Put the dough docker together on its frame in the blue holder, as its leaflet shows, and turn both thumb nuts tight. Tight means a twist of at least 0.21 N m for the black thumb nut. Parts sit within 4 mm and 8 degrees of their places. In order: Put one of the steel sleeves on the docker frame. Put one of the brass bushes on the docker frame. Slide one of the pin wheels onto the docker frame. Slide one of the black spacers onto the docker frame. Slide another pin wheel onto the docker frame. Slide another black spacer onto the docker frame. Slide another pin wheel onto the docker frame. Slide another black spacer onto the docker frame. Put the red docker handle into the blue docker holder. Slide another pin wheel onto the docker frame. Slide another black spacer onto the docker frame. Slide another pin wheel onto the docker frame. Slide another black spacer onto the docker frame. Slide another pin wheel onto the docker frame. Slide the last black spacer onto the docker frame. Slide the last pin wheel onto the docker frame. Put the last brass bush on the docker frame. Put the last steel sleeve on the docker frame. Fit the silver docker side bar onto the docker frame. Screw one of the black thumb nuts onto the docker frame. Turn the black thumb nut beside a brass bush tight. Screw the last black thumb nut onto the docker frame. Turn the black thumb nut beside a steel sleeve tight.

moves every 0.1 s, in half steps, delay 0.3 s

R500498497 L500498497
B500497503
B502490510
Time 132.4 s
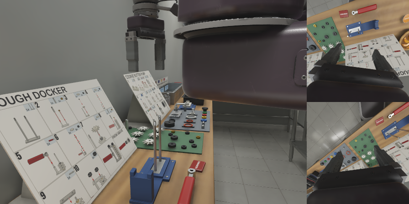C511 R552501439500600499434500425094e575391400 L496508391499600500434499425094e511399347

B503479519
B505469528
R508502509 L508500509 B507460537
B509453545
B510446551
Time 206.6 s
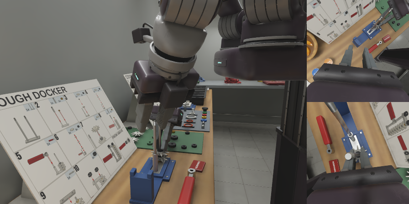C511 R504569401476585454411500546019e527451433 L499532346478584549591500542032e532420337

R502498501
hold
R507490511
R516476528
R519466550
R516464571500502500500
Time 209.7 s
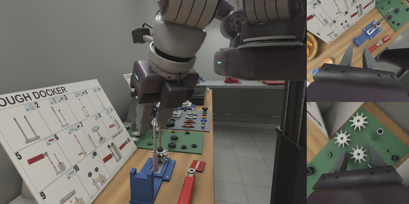C511 R482577461459585467437500578063e516460479 L499532346478584549591500542032e532420337

R503498500500500500479
hold
hold
hold
hold
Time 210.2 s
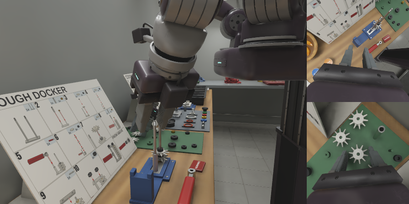C511 R482579462459585467437500578055e516461479 L499532346478584549591500542032e532420337

hold
R502480501
R502456501
R505434494
R509422482500498500500
R517422462498490499500
R523430444498480499500
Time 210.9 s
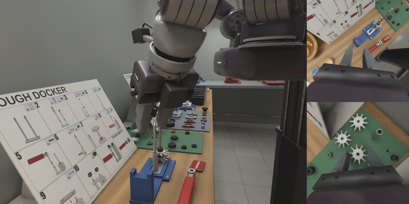C511 R482574462458585467438499578054e517456479 L499532346478584549591500542032e532420337

R526438431498476499500
R531442422498474499500e511446453 Le502500501
R533444419497474500500e514448450 Le503500502
R534444418497474500500
R534444418498474499500
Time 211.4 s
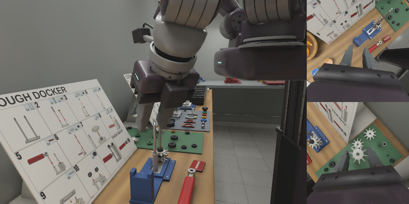C511 R486554450463585463429499571054e522437471 L499532346478584549591500541032e532420337

R536448419498474499500
R535458416498478499500
R536468412498484499500
R539482408
R538494413
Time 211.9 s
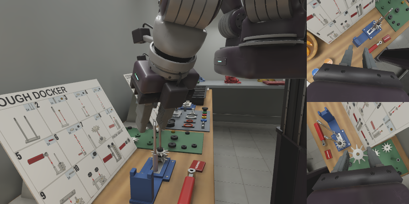C511 R495539428472585456415499552054e528423457 L499532346478584549591500542032e532420337

R532504431497498500500
R523512452
R513522474
R505526491
R504516498
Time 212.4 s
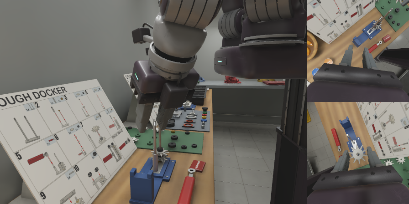C511 R503536405475585454411500546054e536421442 L499532346478584549591500542032e532420337

R504504501
hold
hold
R502500501
R500504503
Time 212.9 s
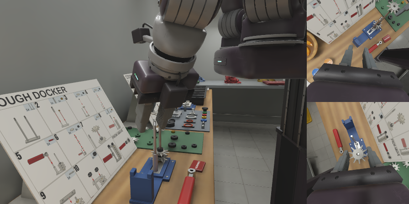C511 R505541401476585453411500546054e536425439 L499532346478584549591500542032e532420337

R502506504
R503506502
R502506501
R502506501
R502504501
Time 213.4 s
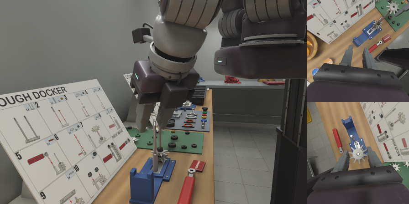C511 R505542401476585453411500546054e536426439 L499532346478584549591500542032e532420337

hold
hold
R503498502
hold
R503510502
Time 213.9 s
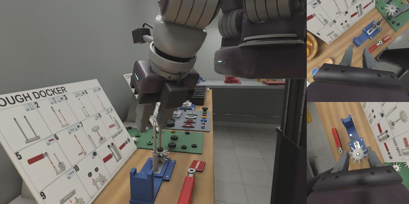C511 R505543401476585453411500546054e535427438 L499532346478584549591500542032e532420337

R502528501
R502546501
R503558502
R503564502
R502566504e478562486
R502558504 Le495498496
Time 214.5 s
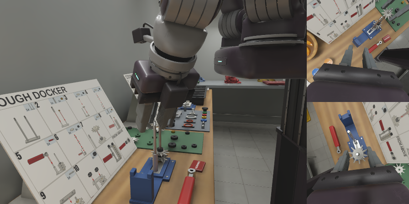C511 R505551401476585453411500546054e533433437 L499532346478584549591500542032e532420337

R503544502
R503528502
R503516502
R503506502
hold
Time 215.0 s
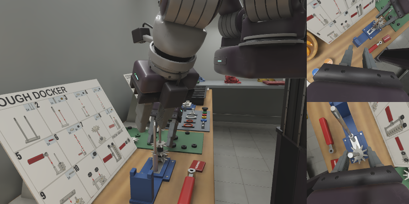C511 R504566401476585453411500546054e528448434 L499532346478584549591500542032e531419337

R503500502
hold
hold
R503500502500500500510
hold
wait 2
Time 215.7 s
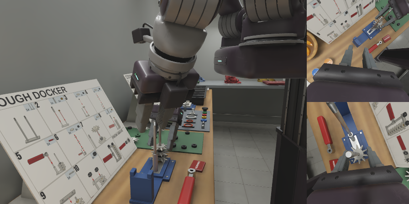C511 R505568401475585453411500546054e528450434 L499532346478584549591500542032e531419337

R505490509
R515478527
R529468548500498500496
R542464563
R557478567500492500482
R569500567500482500500
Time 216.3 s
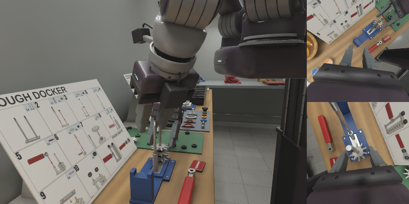C511 R506566404476585453411500546064e528448436 L499532346478584549591500541032e531419337

R570514560501478498488
R563522552501480498500
R549530538500486500500
R530536523500492500500
R516528512
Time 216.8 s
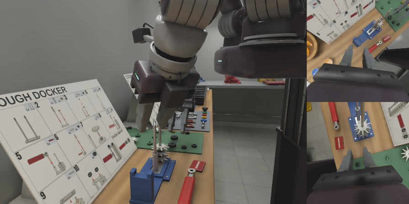C511 R521563421481585451407500536032e528445449 L499532346478584549591500541032e531419337

R506512505
hold
hold
R499516507
R499532512498502499500
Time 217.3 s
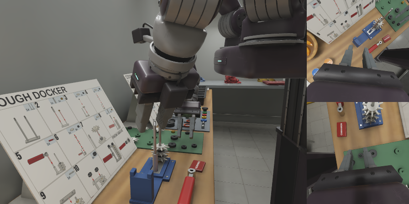C511 R528570426485585449404500529032e526453454 L499532346478584549591500542032e531420337

R500536510
R501532506
R503520502
R503510502502500501500
hold
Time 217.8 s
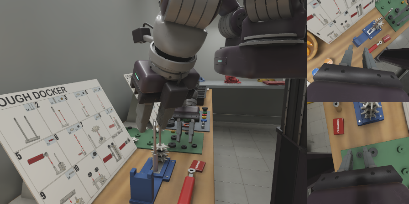C511 R528576428485585449404501530032e525459456 L499532346478584549591500542032e531419337

R502500501
hold
R502498501500500500478
hold
hold
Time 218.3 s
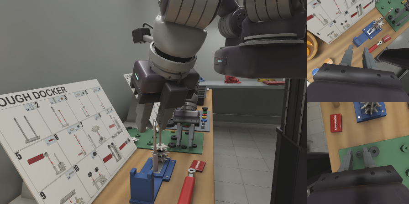C511 R528579428485585450404500529032e525462455 L499532346478584549591500542032e531420337

hold
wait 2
R502478501
R502454501
R498430499
R495412493
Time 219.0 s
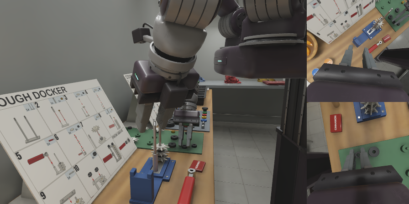C511 R528578428485585450404500529019e525462455 L499532346478584549591500542032e531420337

R490404484498506499500
R481404475498514499500
R475404470500516500500
R472406465499516502500
R463416456497514500500
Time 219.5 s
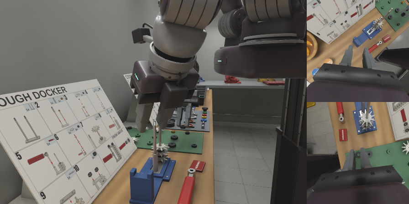C511 R525556425483585451406500533019e529441454 L499532346478584549591500541032e531420337

R454430446498512499500
R445454434498508499500
R442480429
R450498440
R465510460
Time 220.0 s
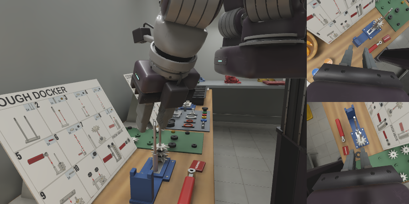C511 R515535413476585453411500546019e541418447 L499532346478584549591500542032e531420337

R480520480
R493524492
R500516500
hold
hold
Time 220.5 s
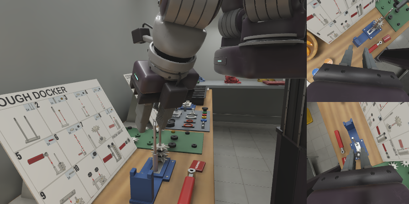C511 R504537401476585453411501546019e537421439 L499532346478584549591500542032e531419337

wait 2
R504502501
R504506501
R502506501
R502506501
R503508502
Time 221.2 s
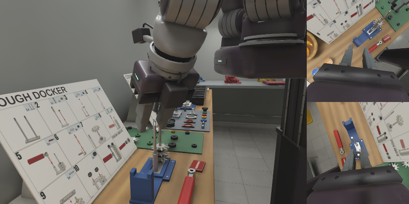C511 R504539401476585453411500546019e536424439 L499532346478584549591500542032e531419337

R503508502
hold
hold
hold
R502524501
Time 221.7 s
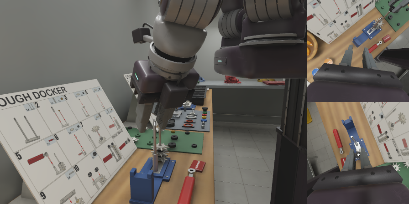C511 R504542401476585453411500546019e535426438 L499532346478584549591500542032e531419337

R502554501
R503570502e475566483
R503576502e472568481
R503568502
R503552502
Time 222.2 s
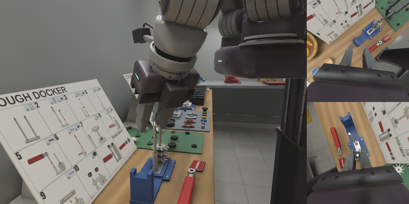C511 R504549400476585453411501546019e533431437 L499532346478584549591500542032e531419337

R503532502
R503514502
hold
hold
hold
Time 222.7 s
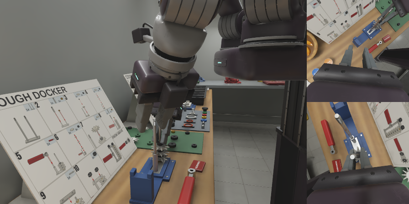C511 R504564401476585453411500546019e527446434 L499532346478584549591500542032e532420337

R502498501500500500510
hold
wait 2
R509490512 L506502505498502496503
R518476532 L511510511497508490500
R520456552 L517520521496514482500
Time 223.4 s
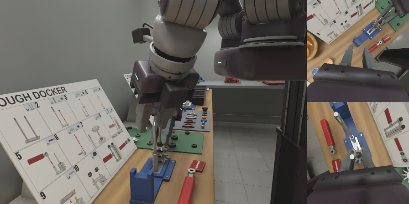C511 R504564401476585453411500546029e527447434 L499532346478584549591500542032e532420337

R511440564500498500500 L521526524494520478500
R491432569500496500500 L526530528493524477500
R466428562500492500500 L528532529490524480500
R447436560500490500500 L528534532488526486505
R437452565501490498500 L530538533485528493500
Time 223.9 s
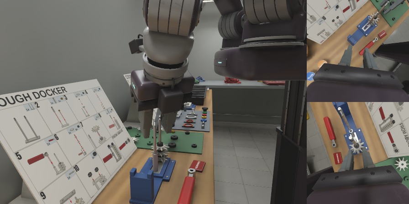C511 R507555410476585453411500546029e528437442 L502536349493588548594490532035e526422339

R434484568501488498515 L532540533482530496507
R437524567502488501500 L532538533481530498500
R443556560502490501511 L531538535482530501500
R451574553502492501500 L534538534483530502500
R459578546502492501510 L534538534483530502504
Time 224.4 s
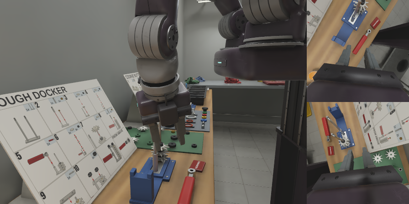C511 R493542428481585451407501537043e523426459 L510547357515592535598481509042e517427346

R465576538500492503500 L532538533482530504500
R473566527 L531534529481530505500
R486554517 L523528523482528506500
R497538508502500501500 L516524515487522510500
R500516500 L511526511494510518500
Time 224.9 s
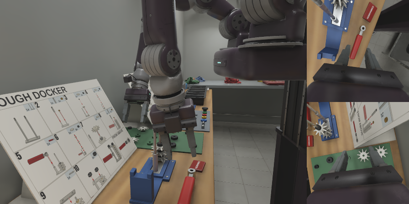C511 R480561441486585449404501528064e511446470 L518559367521597514597481483046e510433360

L511528509498502522503
L514524501497500520500
L510518497498500519500
R499500502 L502512504502500514500e528512499
Le500504500
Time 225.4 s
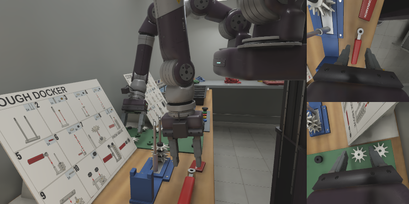C511 R478570443486585449404500528064e508455472 L521567371510600501595491470047e519440371

hold
L503500502
hold
hold
hold
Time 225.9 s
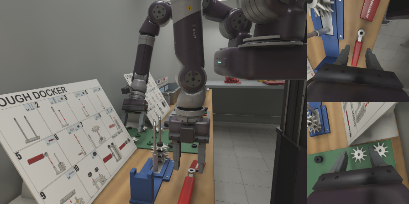C511 R478570443486585449404500528064e508455472 L522570372500600500595500470049e527443372

hold
R501500498
hold
hold
hold
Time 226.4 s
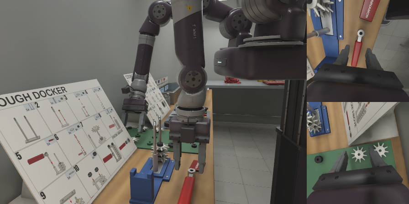C511 R478570443485585449404500528064e508455472 L522570372500600500595500470049e527443372

L503520500
L503542500499498502500e472542501
L503546500
L500540500
L503526500e473528499
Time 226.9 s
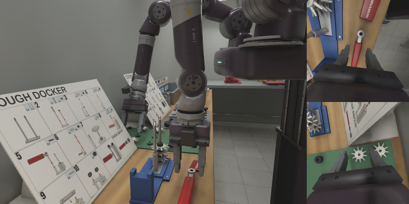C511 R478570443485585449404500528064e508455471 L522573372500600500595500470049e526445372

L503512500
hold
hold
L503498500500500500460
L502498501500500500460
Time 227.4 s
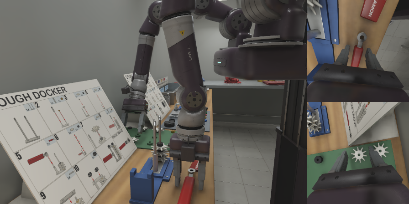C511 R478570443485585449404500528064e508455471 L522582372500600500596500471049e519454372

L502498501500500500460
L502498501500500500490
L503498500500500500490
L503498500500500500490
hold
hold
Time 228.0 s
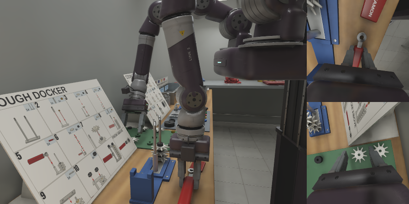C511 R478570443485585449404500528064e508455471 L522581372500600500596500471026e519454372

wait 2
L500480500
L500456500
L502434501
L500418500
L494408501
R502498501 L489402501500498500500
L484400500
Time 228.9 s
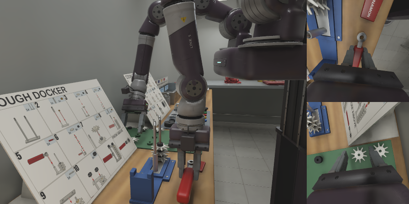C511 R478570443486585449404500528064e508455471 L522573372499600500596501471026e521446372

L482404501501498498500
L474416500501496498500
L470426499
L467442500
L469468501
